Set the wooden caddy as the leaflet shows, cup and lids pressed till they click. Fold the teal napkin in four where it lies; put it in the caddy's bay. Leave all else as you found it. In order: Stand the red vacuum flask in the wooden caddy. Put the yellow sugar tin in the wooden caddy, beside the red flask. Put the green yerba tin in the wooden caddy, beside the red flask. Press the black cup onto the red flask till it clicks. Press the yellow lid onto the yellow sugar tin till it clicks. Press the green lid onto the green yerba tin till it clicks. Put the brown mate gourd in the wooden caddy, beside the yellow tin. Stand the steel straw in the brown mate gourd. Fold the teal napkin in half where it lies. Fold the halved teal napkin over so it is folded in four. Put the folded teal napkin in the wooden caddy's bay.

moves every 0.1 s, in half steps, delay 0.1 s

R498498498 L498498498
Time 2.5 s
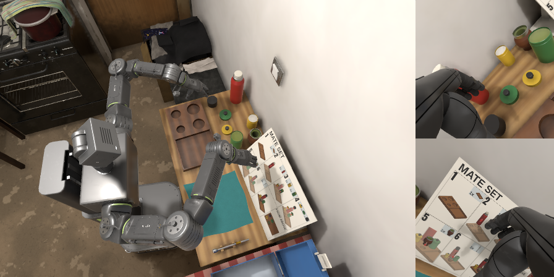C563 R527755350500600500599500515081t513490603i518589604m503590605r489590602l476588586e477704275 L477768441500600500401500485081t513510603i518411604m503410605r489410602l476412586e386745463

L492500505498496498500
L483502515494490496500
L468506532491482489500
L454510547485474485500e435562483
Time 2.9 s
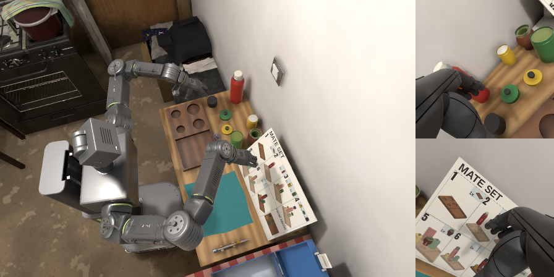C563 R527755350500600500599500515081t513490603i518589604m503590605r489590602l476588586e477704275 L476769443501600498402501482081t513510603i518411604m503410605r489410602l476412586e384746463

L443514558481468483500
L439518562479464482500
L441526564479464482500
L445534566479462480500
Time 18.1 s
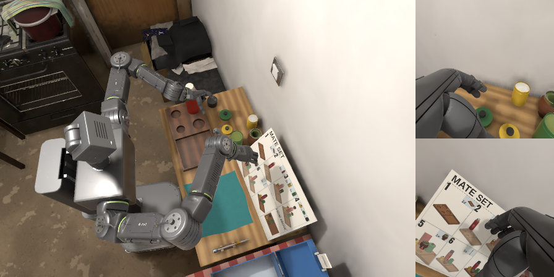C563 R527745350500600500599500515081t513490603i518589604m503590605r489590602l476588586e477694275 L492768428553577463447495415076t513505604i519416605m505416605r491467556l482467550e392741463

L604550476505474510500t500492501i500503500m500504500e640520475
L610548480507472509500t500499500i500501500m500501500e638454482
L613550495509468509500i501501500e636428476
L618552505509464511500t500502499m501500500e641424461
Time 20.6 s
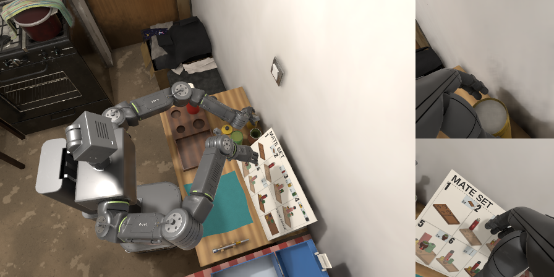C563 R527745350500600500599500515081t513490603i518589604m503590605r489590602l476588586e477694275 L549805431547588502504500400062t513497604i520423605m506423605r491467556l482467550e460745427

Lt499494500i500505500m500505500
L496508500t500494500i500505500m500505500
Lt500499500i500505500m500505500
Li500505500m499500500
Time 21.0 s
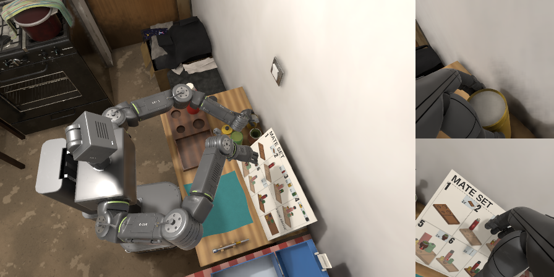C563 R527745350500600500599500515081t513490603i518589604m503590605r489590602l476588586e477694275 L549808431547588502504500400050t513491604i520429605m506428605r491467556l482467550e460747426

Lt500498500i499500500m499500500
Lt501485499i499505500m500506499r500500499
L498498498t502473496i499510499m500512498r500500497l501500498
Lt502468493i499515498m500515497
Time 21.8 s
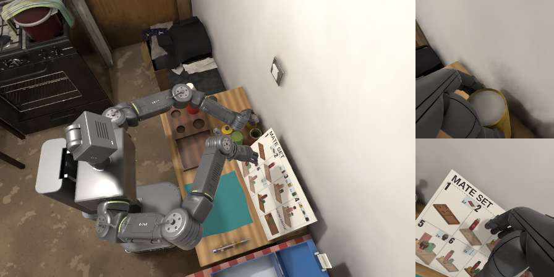C563 R527745350500600500599500515081t513490603i518589604m503590605r489590602l476588586e477694275 L549808431547588502504500400046t513489605i521431605m505429605r492467552l483467547e460747427

L445434560500516498500e443454588
L426426583500520500500t502469492i498516498m499516496r500500498l500500498e414448608
L415426594500522500500e397452609
L410424598500524500500
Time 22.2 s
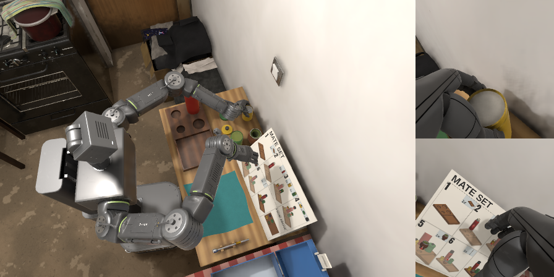C563 R527745350500600500599500515081t513490603i518589604m503590605r489590602l476588586e477694275 L541798441547588498496500400046t513489605i520431606m505429605r492467549l482467545e451741439

L409426595500526500500
L405428595500526500500r500499499l500499499
L399432593500526500500
L395436590500526500500
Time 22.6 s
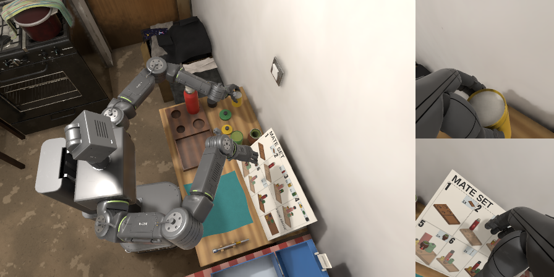C563 R527745350500600500599500515081t513490603i518589604m503590605r489590602l476588586e477694275 L526787456547588491482500402046t512489605i520431606m505429605r492466548l482467544e431735454

L391440588502528500500
L386446582502528500500r500499499l500499500
L380452577500528500500
L372458569500526500500
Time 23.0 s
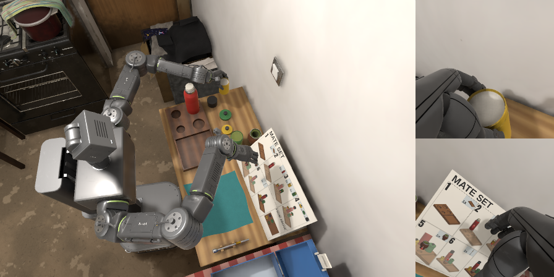C563 R527745350500600500599500515081t513490603i518589604m503590605r489590602l476588586e477694275 L508778470544588485467500406046t512489605i520431606m505429605r492466548l482466543e408733462

L367466562500526500500e356518497
L362478552500528500500e357524485
L357488539500528500500r499499499e357532475
L354502525500528500500
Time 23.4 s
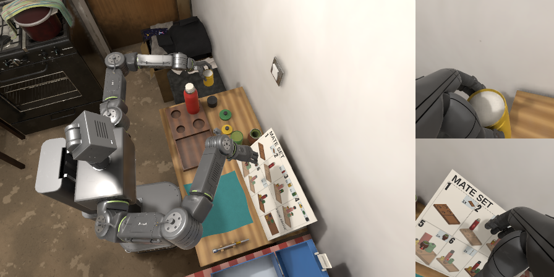C563 R527745350500600500599500515081t513490603i518589604m503590605r489590602l476588586e477694275 L487773480542588478453500412046t512489605i520431606m505429605r492465547l482465543e384735463

L353512507500528500500
L356526489500530500500
L362536471500530500500e378524437
L373548450500530500500e389524431
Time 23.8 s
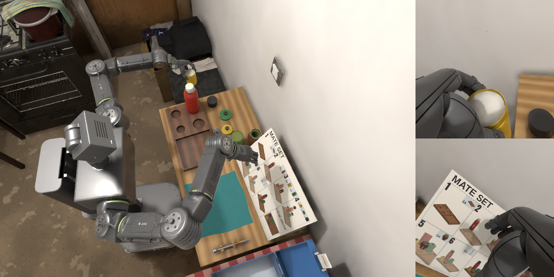C563 R527745350500600500599500515081t513490603i518589604m503590605r489590602l476588586e477694275 L463776480538588472440501420046t512489605i520431606m505429605r491464547l482465543e362739456

L387558431500530500500
L408564411498530502500
L432570395498530502500
L457572384498530502500e457512459
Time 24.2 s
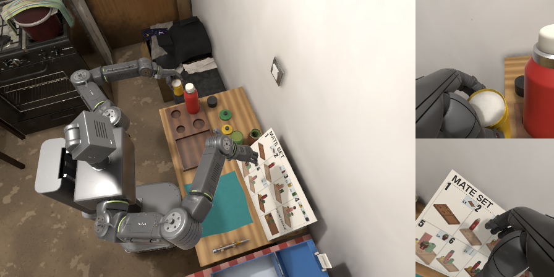C563 R527745350500600500599500515081t513490603i518589604m503590605r489590602l476588586e477694275 L446785469533588467428501431046t512489605i520431606m505429605r491464547l482465543e345743444

L479570382498530502500e478514476
L494560395500526502500
L500546416498520502500
L502528444498514500500
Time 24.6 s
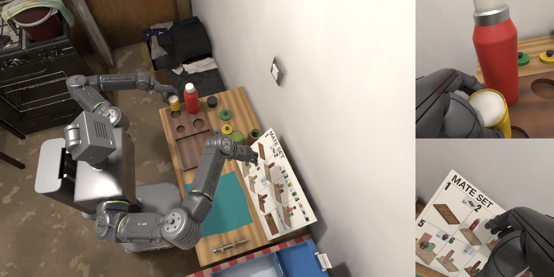C563 R527745350500600500599500515081t513490603i518589604m503590605r489590602l476588586e477695275 L443796452527588462418501443046t512489605i520431606m505429605r491464547l482465543e339745439

L500514468
hold
hold
hold
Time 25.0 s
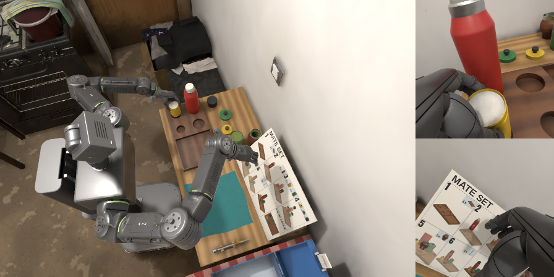C563 R527745350500600500599500515081t513490603i518589604m503590605r489590602l476588586e477695275 L443799446526588460416500447046t512489605i520431606m505429605r491464547l482465543e340745439

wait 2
L498500498
L498508498502500502500
L496516496504500502500
L496524496504500502500
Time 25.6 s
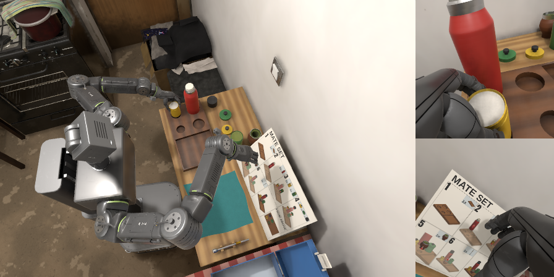C563 R527745350500600500599500515081t513490603i518589604m503590605r489590602l476588586e477695275 L443800446525588460415500447046t512489605i520431606m505429605r491464547l482465543e340745439

L496528496
L496528498
L498526498
L498518498
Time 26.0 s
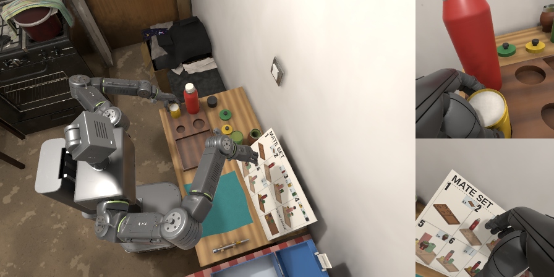C563 R527745350500600500599500515081t513490603i518589604m503590605r489590602l476588586e477695275 L443805446524589461415500447046t512489605i520431606m505429605r491464547l482465543e341745440

hold
hold
hold
Lt502476495i499512499m500512498
Lt501492500i500504500m500504500
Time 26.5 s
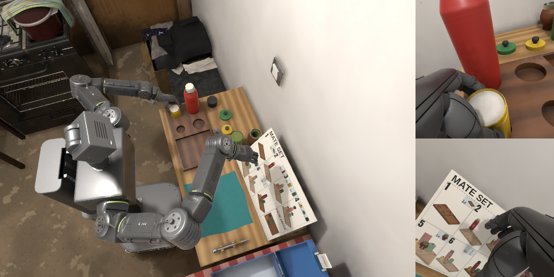C563 R527745350500600500599500515081t513490603i518589604m503590605r489590602l476588586e477695275 L443806446524589461415500447046t513489605i520431606m505429605r491464547l482465543e341746440

Lt500501500i500499500m500499500
Lt499501500i500499500m500499500
Lt499501500i500498500m500498500
L498500498t499502500i500498500m500498500
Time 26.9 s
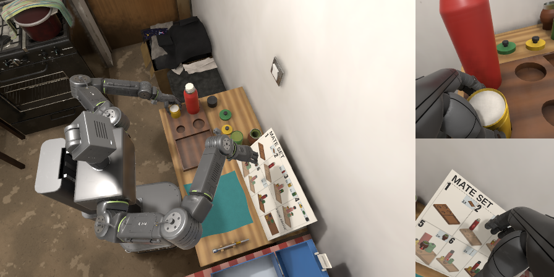C563 R527745350500600500599500515081t513490603i518589604m503590605r489590602l476588586e477695275 L443807446524589461415500447050t513491605i520429606m505428606r491464547l482465543e341746440

Lt500506500i500495500m500495500r500501501l500500501
Lt500511500i500490500m500490500r501502503l500501503
Li500492500m500492500r500501505l500501502
Lt500505499i499497499m500497499l501501504
L498494498m500501500r500500502
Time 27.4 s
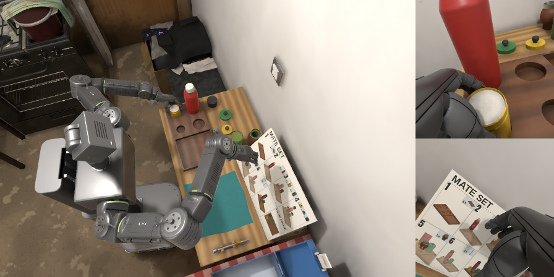C563 R527745350500600500599500515081t513490603i518589604m503590605r489590602l476588586e477695275 L443807446524589461415500447070t513501605i520419606m505418606r492466550l481466545e341746440

L498474498t500499500r500500502l501501503e492500493
L498450498502500500500e489492491
L498422496504506500500r500500502e489484491
L495400492508514501500t500501500i500499501m500499500r500500502l500500501e490470493
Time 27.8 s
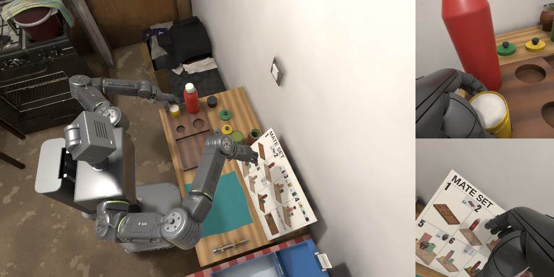C563 R527745350500600500599500515081t513490603i518589604m503590605r489590602l476588586e477694275 L443804446524589462415500447070t513502605i520420605m505419606r491466553l482467549e340746440

L495380490512526501500e488468495
L493364483516534501500i500499500e492472497
L502356476518540499500t500501500r500500501e505482508
L513356467518542499500t500502500i500499500m500499500e524484526
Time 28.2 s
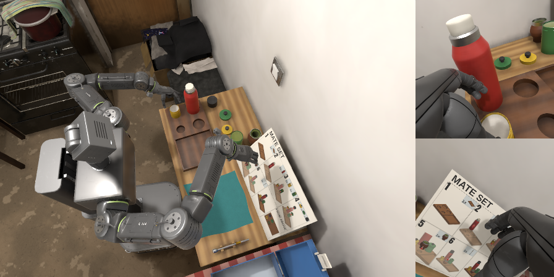C563 R527745350500600500599500515081t513490603i518589604m503590605r489590602l476588586e477695275 L442786445520591465410502456071t513502605i520419606m505419606r491466555l482467550e339741438

L542376449518542499500e558486555
L571404433518542499500i500499500m500498500
L598444421518540499500
L615476416518538499500t500501500i500499500
